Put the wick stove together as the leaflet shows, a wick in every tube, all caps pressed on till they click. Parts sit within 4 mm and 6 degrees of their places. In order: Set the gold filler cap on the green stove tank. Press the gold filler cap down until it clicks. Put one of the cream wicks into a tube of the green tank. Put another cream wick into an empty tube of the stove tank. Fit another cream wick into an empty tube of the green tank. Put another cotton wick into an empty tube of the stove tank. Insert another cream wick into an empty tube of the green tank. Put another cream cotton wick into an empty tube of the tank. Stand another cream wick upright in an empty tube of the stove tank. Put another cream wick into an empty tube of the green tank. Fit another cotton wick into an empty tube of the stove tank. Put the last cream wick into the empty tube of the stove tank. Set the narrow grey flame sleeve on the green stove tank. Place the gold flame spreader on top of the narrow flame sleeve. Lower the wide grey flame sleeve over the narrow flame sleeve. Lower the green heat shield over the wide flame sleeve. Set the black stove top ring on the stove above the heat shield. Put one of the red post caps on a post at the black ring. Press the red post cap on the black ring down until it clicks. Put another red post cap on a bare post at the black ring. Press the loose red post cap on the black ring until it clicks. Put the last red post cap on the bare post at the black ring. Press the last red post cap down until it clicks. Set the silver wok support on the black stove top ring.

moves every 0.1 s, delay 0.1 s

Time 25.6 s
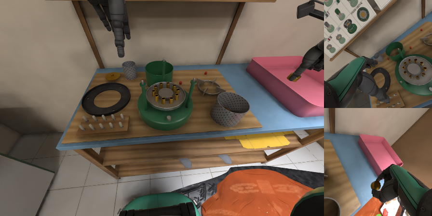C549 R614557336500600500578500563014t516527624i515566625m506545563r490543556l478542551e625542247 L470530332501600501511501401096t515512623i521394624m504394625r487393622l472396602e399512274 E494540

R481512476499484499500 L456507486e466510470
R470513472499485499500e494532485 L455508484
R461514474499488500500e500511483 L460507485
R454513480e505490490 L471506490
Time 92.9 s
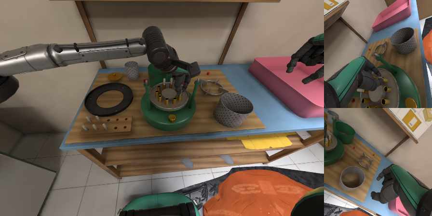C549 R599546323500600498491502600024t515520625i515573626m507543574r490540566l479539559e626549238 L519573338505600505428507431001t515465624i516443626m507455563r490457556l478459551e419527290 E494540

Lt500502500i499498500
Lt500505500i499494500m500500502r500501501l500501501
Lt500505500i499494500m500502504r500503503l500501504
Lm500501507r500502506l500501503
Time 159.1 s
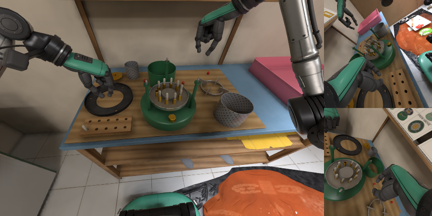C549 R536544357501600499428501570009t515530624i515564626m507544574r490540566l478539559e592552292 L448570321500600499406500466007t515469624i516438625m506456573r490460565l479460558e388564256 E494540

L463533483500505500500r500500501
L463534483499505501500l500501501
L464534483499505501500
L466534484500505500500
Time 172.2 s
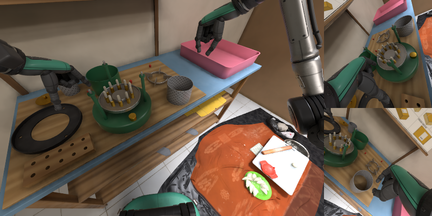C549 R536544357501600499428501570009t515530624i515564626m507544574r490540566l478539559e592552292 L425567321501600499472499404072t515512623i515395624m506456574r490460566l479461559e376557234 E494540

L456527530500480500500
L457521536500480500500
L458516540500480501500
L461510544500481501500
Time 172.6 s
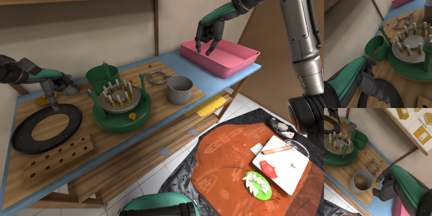C549 R536544357501600499428501570009t515530624i515564626m507544574r490540566l478539559e592552292 L407577332502600499499499400072t515512623i515395624m506456574r490460566l479461559e378560236 E494540

L462507546501482501500
L464504548501483501500
L465502549501483501500
L466501550500484501500
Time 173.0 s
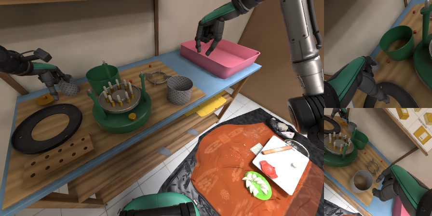C549 R536544357501600499429501570009t515530624i515564626m507544574r490540566l478539559e592552292 L391580350502600499524499403072t515512623i515395624m506456574r490460566l479461559e384563251 E494540

L466501550500485501500
L468501549501487502500
L471502545501488502500
L481507532
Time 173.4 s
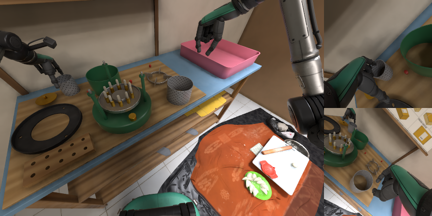C549 R536544357501600499429501570009t515530624i515564626m507544574r490540566l478539559e592552292 L377581368502600499543498410072t515512623i515395624m506456574r490460566l479461559e394558268 E494540

L491510518501497501500
L498508507501499501500
L501503503
L502500502
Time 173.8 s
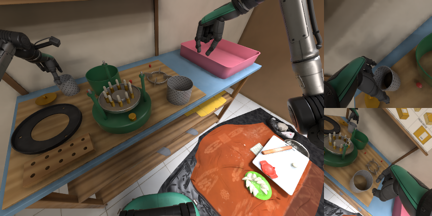C549 R536544357501600499428501570009t515530624i515564626m507544574r490540566l478539559e592552292 L372585374502600499547499412072t515512623i515395624m506456574r490460566l479461559e397556272 E494540

hold
hold
hold
hold
L503508502t500495501i500505501
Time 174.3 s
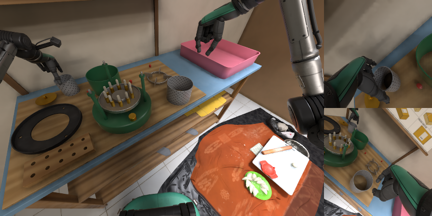C549 R536544357501600499428501570009t515530624i515564626m507544574r490540566l478539559e592552292 L372585375501600500547499412072t515512623i515395624m506456574r490460566l479461559e397556272 E494540

L504515503
L503517503i500505501
L501510502t500493501i500507501
L501505501t500494500
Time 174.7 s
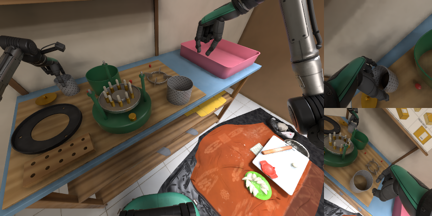C549 R536544357501600499428501570009t515530624i515564626m507544574r490540566l478539559e592552292 L373590375501600499547499412063t515506624i515402625m506456574r490460566l479461559e398558272 E494540

Lt500494500i500505500
Lt500496500i500504500
Lt500495500i500499500
Lt500497500i500501500
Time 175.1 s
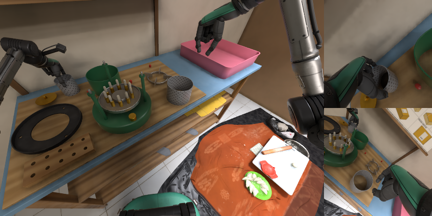C549 R536544357501600499428501570009t515530624i515564626m507544574r490540566l478539559e592552292 L373590375501600500547499412055t515500624i515406625m506456574r490460566l479461559e398558272 E494540

Lt500494501i500507501m500500499r500500499l500500499
Lt500491501i500513501m500500497r500500497l500500497
Lt501489501i501514501l501500497
Lt500488501m500500497r500500497
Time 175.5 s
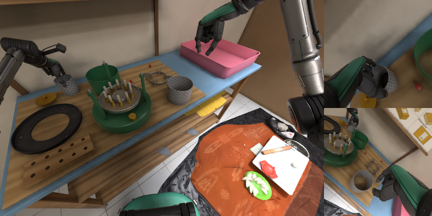C549 R536544357501600499428501570009t515530624i515564626m507544574r490540566l478539559e592552292 L373590375501600500547499412053t515499625i515407626m506456571r490460563l479461557e398558272 E494540

Li501512501m500500497r500500497l501499498
Lm500500497l500500498
L501499500m500500497r500500497l500500498
L504491498m500500497l500500498
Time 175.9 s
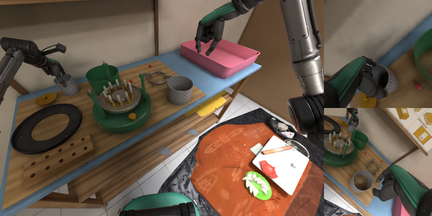C549 R536544357501600499428501570009t515530624i515564626m507544574r490540566l478539559e592552292 L373590375501600499547499412053t515499625i515407626m506456568r491460560l479460555e398558272 E494540

L508480494500501501500m500500497r499499497l500499498
L515467487500502501500
L523460480500503500500m500500497l500499498
L531459475500503500500t501488501m500499498r500499498e485498485
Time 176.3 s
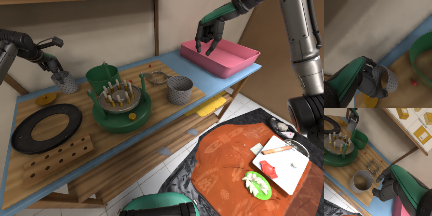C549 R536544357501600499428501570009t515530624i515564626m507544574r490540566l478539559e592552292 L378579370500600500545500411053t515499625i515407626m506456565r490459558l478459552e394558268 E494540

L538462473500504500500
L544469472499504500500
L548475472499504499500m500500499r500498499l500499499
L551480473499505499500
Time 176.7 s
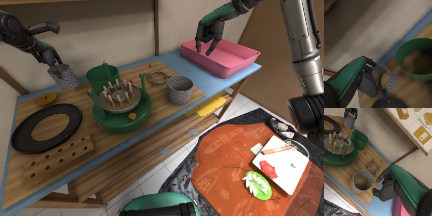C549 R536544357501600499428501570009t515530624i515564626m507544574r490540566l478539559e592552292 L394566359500600501541501409053t515499625i515407626m506455563r490458556l478459551e390559264 E494540

L553481474499505499500
L554479477499505499500
L554477480499505499500
L554473484499505500500
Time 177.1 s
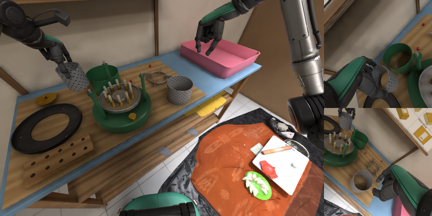C549 R536544357501600499428501570009t515530624i515564626m507544574r490540566l478539559e592552292 L415558350501600501535500406053t515499625i515407626m506455562r490457555l478458550e392559265 E494540

L553470486499505500500e512484521
L552467488499505500500e507472520
L551467489499505500500e505464518
L553471490499505499500e508462518
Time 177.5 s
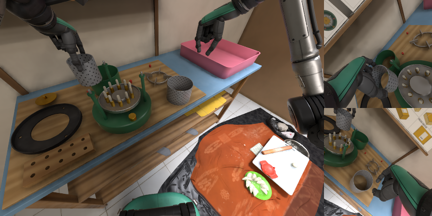C549 R536544357501600499428501570009t515530624i515564626m507544574r490540566l478539559e592552292 L435546344500600500529500404053t515499625i515407626m506455562r490457555l478458550e396550273 E494540

L554479491499504499500e509464516
L547502492500503499500e503474507
L536523495500503500500e496485499
L521531497e491493493
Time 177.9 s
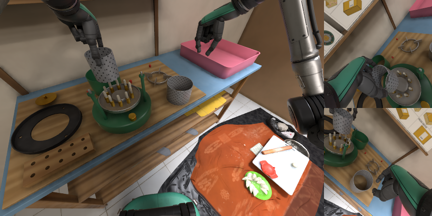C549 R536544357501600499428501570009t515530624i515564626m507544574r490540566l478539559e592552292 L453545341500600500524500403053t515499625i515407626m506455562r490457555l478458550e397539277 E494540

L508526499e492500493
L502514500500501499500
L501507501
hold
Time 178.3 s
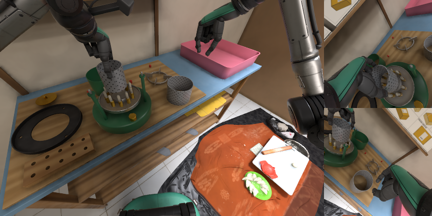C549 R536544357501600499428501570009t515530624i515564626m507544574r490540566l478539559e592552292 L455552341500600500523500403053t515499625i515407626m506455562r490457555l478458550e395539275 E494540

hold
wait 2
L501501502499500500500t501489500
L502503502
L502507502
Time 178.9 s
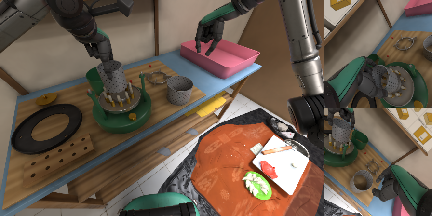C549 R536545357501600499428501570009t515530624i515564626m507544574r490540566l478539559e592552292 L455552341501600499523499403053t515499625i515407626m506455562r490457555l478458550e396540275 E494540

L501512501
L500517501
L501520501
L501521501
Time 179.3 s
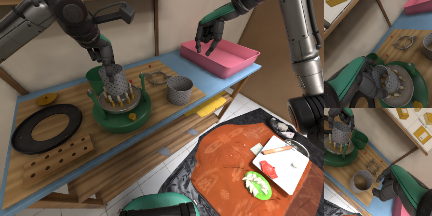C549 R536545357501600499428501570009t515530624i515564626m507544574r490540566l478539559e592552292 L455557341501600499523499403053t515499625i515407626m506455562r490457555l478458550e395542274 E494540

L501520500
L500517501
L501513501
L501508501
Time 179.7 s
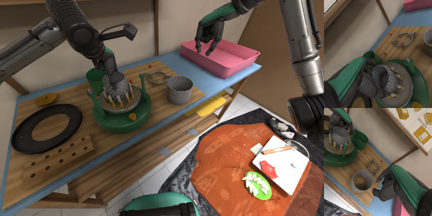C549 R536545357501600499428501570009t515530624i515564626m507544574r490540566l478539559e592552292 L455565341501600499523499403053t515499625i515407626m506455562r490457555l478458550e394546273 E494540

L501504500
L501503500
hold
L501501501499500500500
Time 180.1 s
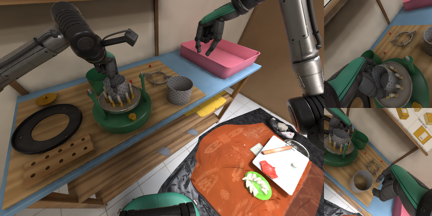C549 R536545357501600499428501570009t515530624i515564626m507544574r490540566l478539559e592552292 L455567341500600499523499403053t515499625i515407626m506455562r490457555l478458550e394546272 E494540

hold
hold
Lt501491501i500509501
Lt500497500i500503500
Lt500501500i500499500
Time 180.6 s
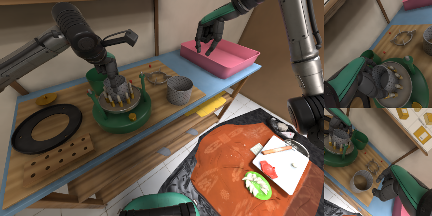C549 R536545357501600499428501570009t515530624i515564626m507544574r490540566l478539559e592552292 L455567341501600498523498403054t516499625i515407626m506455562r490457555l478458550e394546272 E494540

Lt500501500i500499500
Lt500502500i500498500
Lt500502500i500498500
Lt500506500i500495500m500501502r500501501l500501501
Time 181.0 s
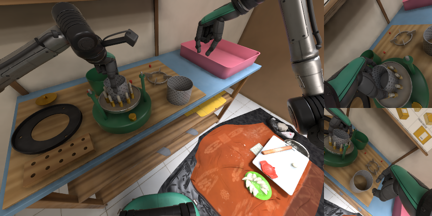C549 R536545357501600499428501570009t515530624i515564626m507544574r490540566l478539559e592552292 L455567341501600498523498403057t516502624i515405625m506455562r490457555l478458550e394546272 E494540

Lt500507499i500493499m500501506r500501502l501503503
Lm500502507r500502506l500501504
Lm500501507r500501504l501502504
Lm500500506r500501506l501501505
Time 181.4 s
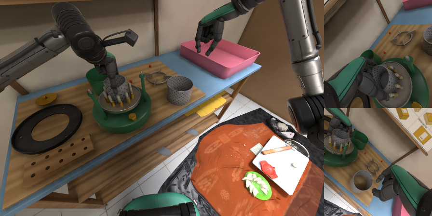C549 R536545357501600499428501570009t515530624i515564626m507544574r490540566l478539559e592552292 L455567341501600498523498403066t515508624i515398625m506457569r490459559l478460554e394546272 E494540

Lt500501500r500501505
Ll500499503
Lm500500501l500500502
Lm500500501r500500501
